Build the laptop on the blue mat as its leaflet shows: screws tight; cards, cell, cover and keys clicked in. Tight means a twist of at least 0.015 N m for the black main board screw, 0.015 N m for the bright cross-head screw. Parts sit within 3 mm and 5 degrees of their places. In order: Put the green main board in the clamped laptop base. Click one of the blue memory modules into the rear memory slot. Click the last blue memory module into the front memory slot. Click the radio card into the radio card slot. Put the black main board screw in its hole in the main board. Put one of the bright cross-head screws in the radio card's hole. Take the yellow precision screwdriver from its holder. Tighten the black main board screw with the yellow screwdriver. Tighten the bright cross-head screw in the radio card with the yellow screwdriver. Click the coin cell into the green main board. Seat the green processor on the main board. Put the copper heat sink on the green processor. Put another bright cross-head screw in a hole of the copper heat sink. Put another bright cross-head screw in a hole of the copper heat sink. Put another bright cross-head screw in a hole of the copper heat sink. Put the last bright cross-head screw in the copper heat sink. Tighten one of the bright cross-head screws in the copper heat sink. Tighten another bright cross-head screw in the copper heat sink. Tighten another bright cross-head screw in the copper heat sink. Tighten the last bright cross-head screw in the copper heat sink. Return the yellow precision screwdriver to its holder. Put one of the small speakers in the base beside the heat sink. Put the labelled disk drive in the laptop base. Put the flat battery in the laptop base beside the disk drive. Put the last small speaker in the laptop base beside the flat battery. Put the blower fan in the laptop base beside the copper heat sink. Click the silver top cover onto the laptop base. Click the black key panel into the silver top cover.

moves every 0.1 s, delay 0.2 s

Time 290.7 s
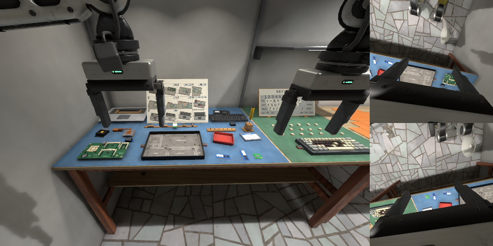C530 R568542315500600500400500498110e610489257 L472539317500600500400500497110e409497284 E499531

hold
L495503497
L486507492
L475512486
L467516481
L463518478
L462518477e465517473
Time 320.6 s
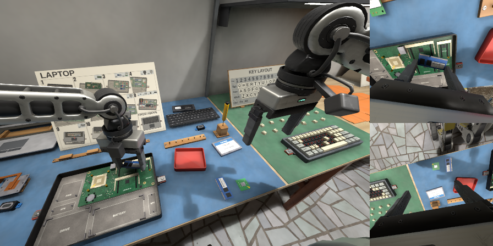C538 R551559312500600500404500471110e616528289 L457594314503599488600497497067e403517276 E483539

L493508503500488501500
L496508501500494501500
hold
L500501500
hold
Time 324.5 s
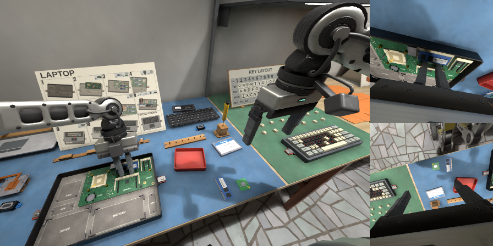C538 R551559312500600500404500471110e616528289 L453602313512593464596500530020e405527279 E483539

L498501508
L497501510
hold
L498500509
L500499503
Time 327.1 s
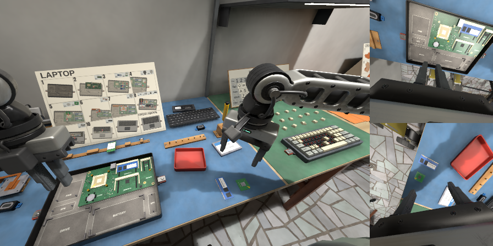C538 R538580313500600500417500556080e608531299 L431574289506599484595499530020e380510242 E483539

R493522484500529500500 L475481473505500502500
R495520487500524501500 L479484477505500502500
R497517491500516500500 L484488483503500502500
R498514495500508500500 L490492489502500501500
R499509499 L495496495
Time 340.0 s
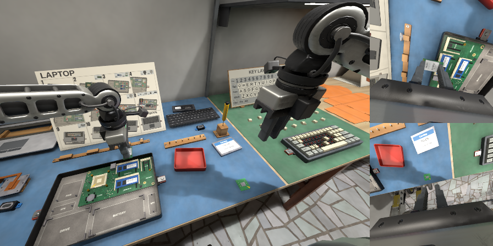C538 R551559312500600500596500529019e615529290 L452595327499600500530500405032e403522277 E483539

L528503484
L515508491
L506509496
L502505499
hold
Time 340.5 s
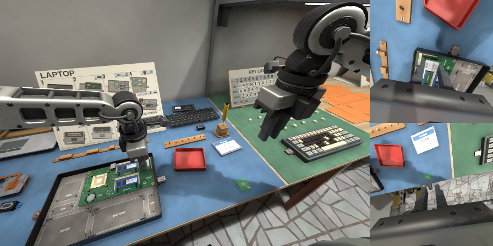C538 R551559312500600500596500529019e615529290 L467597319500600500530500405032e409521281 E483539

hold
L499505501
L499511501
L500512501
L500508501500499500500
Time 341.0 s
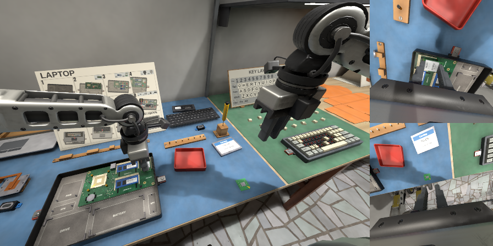C538 R551559312500600500596500529019e615529290 L467598319500600500530500405032e409522281 E483539

L500504500
hold
hold
L500501500500500500510
L500501500500500500505
hold
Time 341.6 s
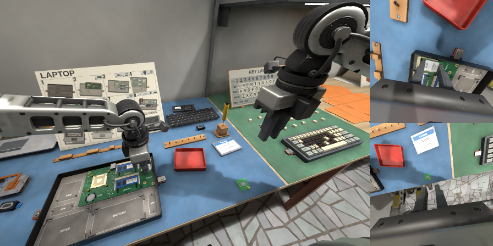C538 R551559312500600500596500529019e615529290 L467602319500600500531500405031e410524282 E483539

hold
L500497500
L500491500
L500490500
hold
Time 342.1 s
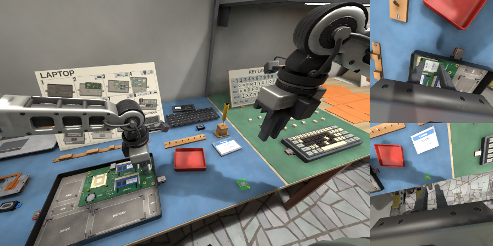C538 R551559312500600500596500529019e615529290 L467602319500600500531500405036e410524281 E483539

hold
hold
L502500492e500494499
L505501482500501500500e498494498
L508501475
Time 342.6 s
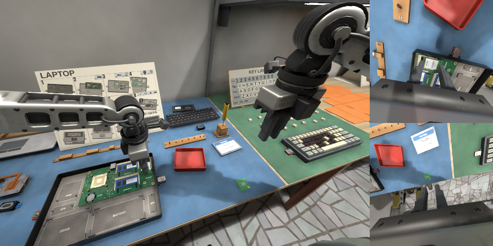C538 R551559312500600500596500529019e615529290 L467599319500600500531500405036e409523281 E483539

L509501472
L508502476
L506504483
L503508491
L501509497
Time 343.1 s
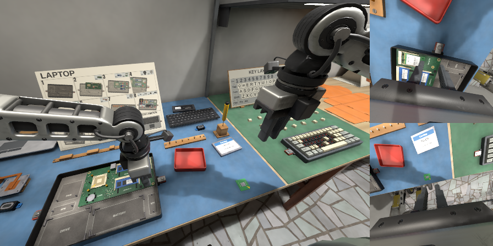C538 R551559312500600500596500529019e615529290 L471600307500600500530500405036e408521280 E483539

L499506502
L498502505
L498500506
L498500507
L498500507
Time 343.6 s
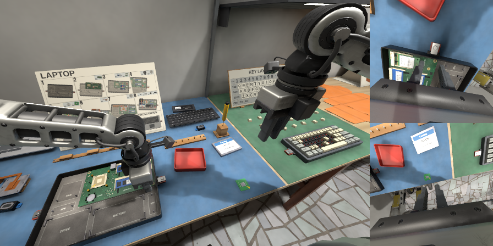C538 R551559312500600500596500529019e616529290 L471603306500600500530500405036e408522281 E483539

L498500506
L498500507
L498500508
L498500508
L498500506
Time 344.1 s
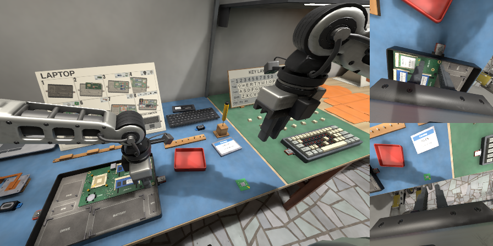C538 R551559312500600500596500529019e615529290 L470603308500600499530499405035e409523281 E483539

L500499501
L501495497
L501486497
L501479497
L500481499
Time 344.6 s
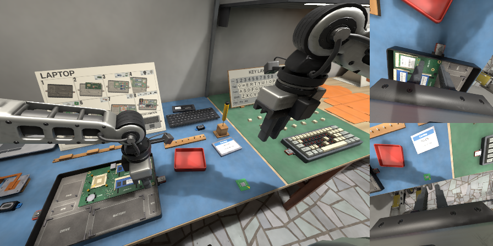C538 R551559312500600500596500529019e616529290 L470603308500600499530499405036e408522281 E483539

L500487500
L500494500
hold
hold
R490505505500493500497 L494492496
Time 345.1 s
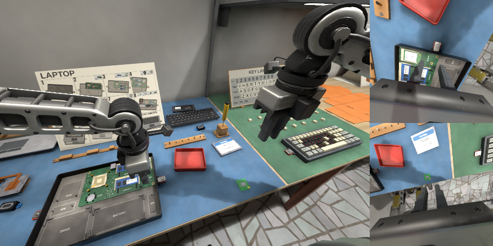C538 R551559312500600500596500529019e616529290 L471594307500600500530500405036e407518279 E483539

R479511511500486500500 L485483490e486487487
R468517516500479500500 L473478483e474484476
R462521520500474500500 L463478476e465487466
R459523522500472500500e467505534 L459477473e463490460
R458523522500472500500 L458477473e465492456
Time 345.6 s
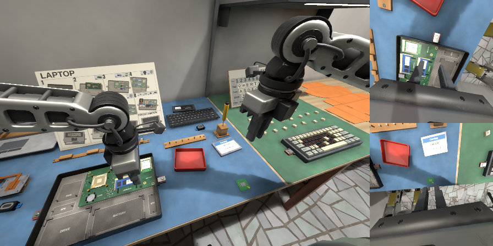C538 R545563315500600500591500542016e610530298 L466590304500600500530500405036e401514273 E483539

R458523522501471500500 L458477473
R458523522501471501500 L458477473
R457523522500471501500 L458477473
R458523522500472500500 L459477473
R458523522501472500500 L458477473
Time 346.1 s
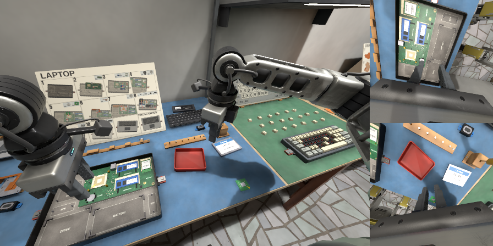C538 R523575327501600500557500582016e590534314 L444577290500600501530500405036e382511248 E483539

R458523522501471501500 L459477473
R458523522501471501500 L463480476
R459523522501472500500 L469483479
R464521520500475500500 L476487485
R470518516500480501500 L484491490
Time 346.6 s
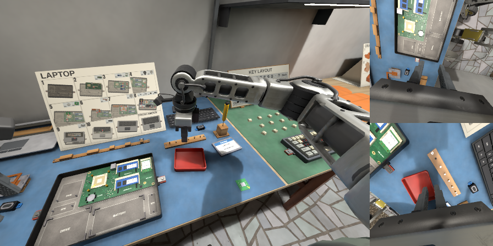C538 R500588339500600500506500600016e567540323 L422565275501600501530500405036e373518220 E483539

R482516510501488501500 L492496495
R492513505501494501500
R498508502
hold
hold
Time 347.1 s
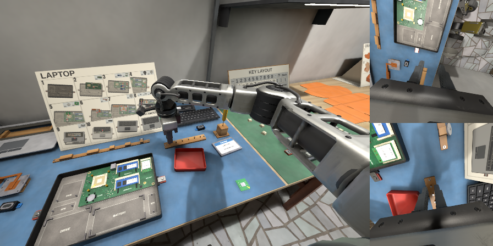C538 R485598347500600500470500596016e553543324 L413560269500600500530500405036e373522212 E483539

hold
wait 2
R501504499
R501508499
R500507499
R500503500500501500500
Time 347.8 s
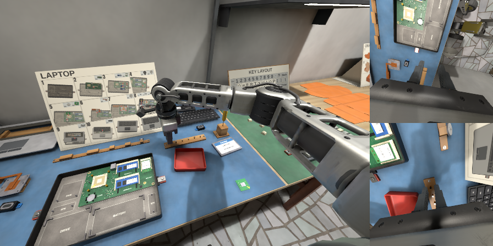C538 R485600347500600500470500595016e553544323 L413560269500600500530500405036e373522212 E483539

hold
R500500500
hold
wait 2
R500500500500500500483
hold
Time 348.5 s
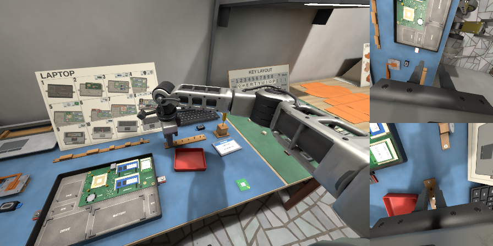C538 R485602347500600500471500596016e553545323 L413560269500600500530500405036e373522212 E483539

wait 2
R500498500
R499488498
R497478494
R490477477 L500499499
R485491461
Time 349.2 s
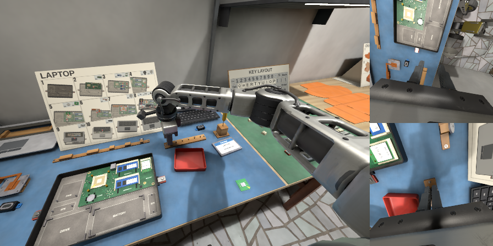C539 R485601346500600500471500596005e553544323 L413560269500600500530500405036e373522211 E483539

R482498453
R481499451
R480500451
R481500453
R484500458
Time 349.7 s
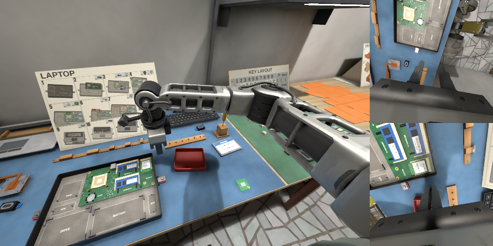C538 R477594327500600501471499596004e549543324 L413560269500600500530500405036e373522212 E483539

R486502465500499500500
R491506478
R496509490499500500500
R499507498
R500503500
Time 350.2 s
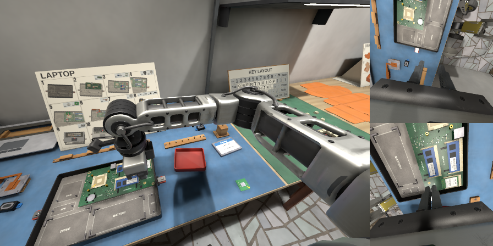C538 R469596307500600501470499595004e539544322 L413560269500600500530500405036e373522212 E483539

hold
hold
R500508500
R500514499
R501514499
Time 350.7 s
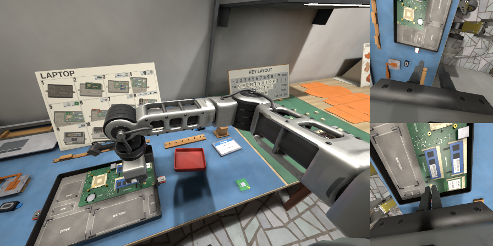C538 R468598306500600500471500596004e539546322 L413560269500600500530500405036e373522212 E483539

R500509500
R500505500
hold
hold
R500500500500500500512
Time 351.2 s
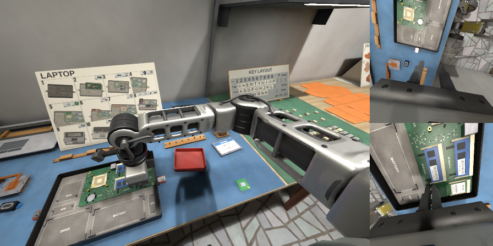C538 R469603305500600500471500596004e539548321 L413560269500600500530500405036e373522212 E483539

hold
hold
hold
R500494500
R500485500
R500480501
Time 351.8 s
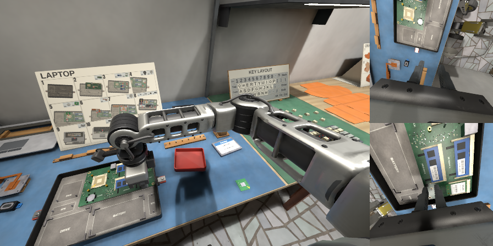C538 R469603305500600500471500596016e539548321 L413560269500600500530500405036e373522212 E483539

R500481501
R500487500
hold
hold
R500500500
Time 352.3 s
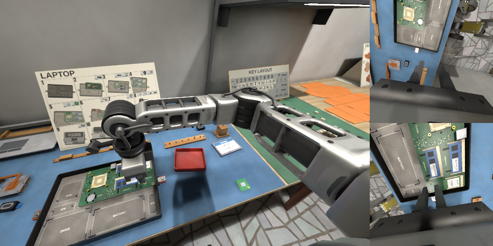C538 R469595306500600500471500596016e539544322 L413560269500600500530500405036e373522212 E483539

hold
R503500506
R508501516
R515501527
R520501537
R523502544
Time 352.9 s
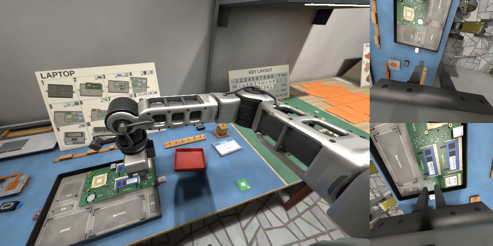C538 R470595309500600500471500596016e541544323 L413560269500600500530500405036e373522212 E483539

R525502546
R525502545
R524502545
R522502542
R519502536
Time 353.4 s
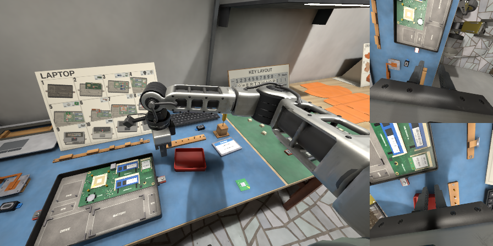C538 R481595329500600500471500596016e554543324 L413560269500600500530500405036e373522212 E483539

R514505526
R507509514
R503510505
hold
hold
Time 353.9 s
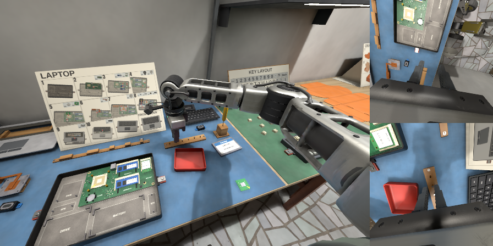C538 R491598348500600499471501596016e559543323 L413560269500600500530500405036e373522212 E483539

hold
hold
hold
R500500499
hold
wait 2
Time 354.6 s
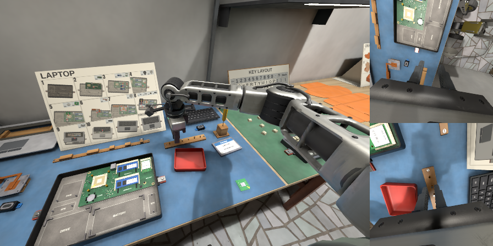C538 R491599348500600500471500596016e559543323 L413560269500600500530500405036e373522212 E483539

R499504501
R499508502
R499507501
hold
R500500500501500500500
R500500500
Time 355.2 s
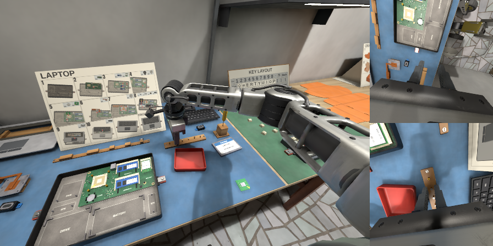C539 R491601348500600500471500596016e559544323 L413560269500600500530500405036e373522212 E483539

hold
hold
R500500500500500500484
hold
hold
hold
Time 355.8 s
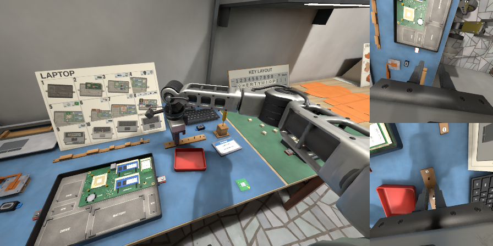C538 R491602348500600501471499596005e559544323 L413560269500600500530500405036e373522212 E483539

R500495499
R499485498
R493477489
R484479475
R478492465
R475496461
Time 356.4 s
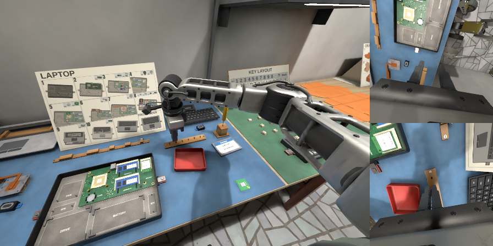C538 R489595345500600501471499596004e558542324 L413560269500600500530500405036e373522212 E483539

R474498460
R475499461
R477500464
R480500469
R486503478
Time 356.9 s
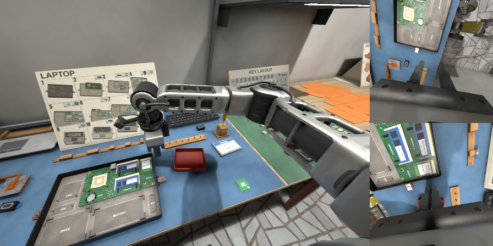C538 R476594324500600501471499596004e549542324 L413560269500600500530500405036e373522212 E483539

R493508489
R498509496
hold
hold
hold
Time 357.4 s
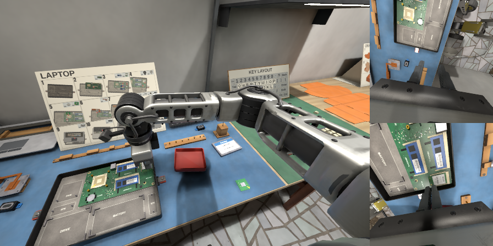C539 R471596316500600501471500596004e542544323 L413560269500600500530500405036e373522212 E483539

R500507501
R500514501
R500514500
R500509500
R500505500
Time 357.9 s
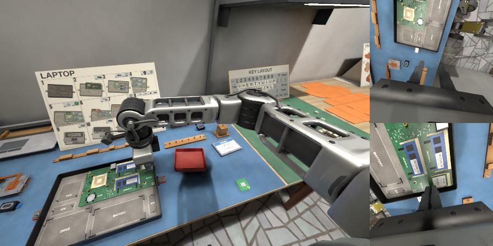C538 R471599316500600501471499596004e542545322 L413560269500600500530500405036e373522212 E483539

hold
hold
R500500500499500500512
hold
hold
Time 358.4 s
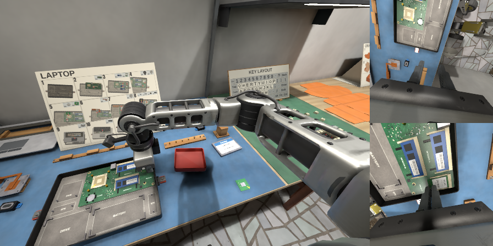C538 R471602316500600501471499596004e543547322 L413560269500600500530500405036e373522212 E483539

hold
R500499501
R500491500
R500483500
R500483500
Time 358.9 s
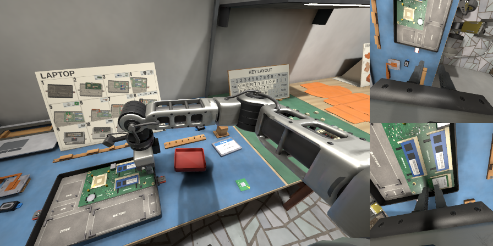C538 R471601316500600500471500596016e543547322 L413560269500600500530500405036e373522212 E483539

R500487500
R500492499
R500497499
hold
hold
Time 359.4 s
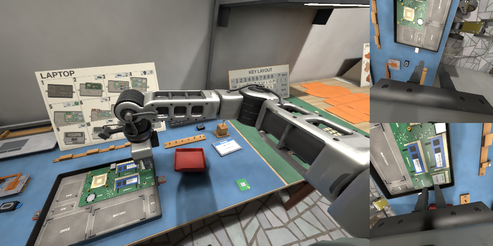C538 R471594316500600500471500596016e542543323 L413560269500600500530500405036e373522212 E483539

hold
R501488501500500500520
R503474502
R509463506
R517459512
R528468520500499500500
R538481526500497500500
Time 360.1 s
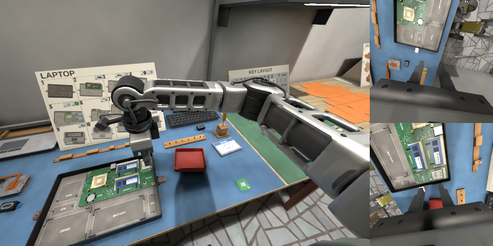C538 R472585317500600500471500596036e544538324 L413560269500600500530500405036e373522212 E483539

R543488529500492499500
R544489529500488499500
R544489529500486500500e539488494
R544490529500486500500e538483492
R543489529500487500500
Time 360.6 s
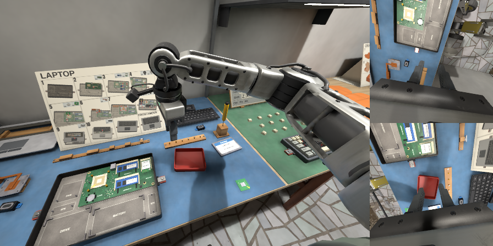C538 R492573331500600500460500592036e562533324 L413560269500600500530500405036e373522212 E483539

R543489529500487499500
R544489530500489499500
R544490530500492500500
R544490529500496500500
R542490528
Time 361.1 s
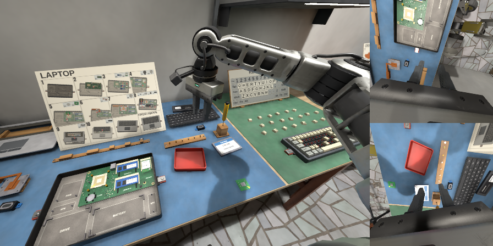C538 R516567347500600500440500580036e580528319 L413559269500600500530500405036e373522212 E483539

R538490526
R532492522
R523494516
R515496510
R508498505
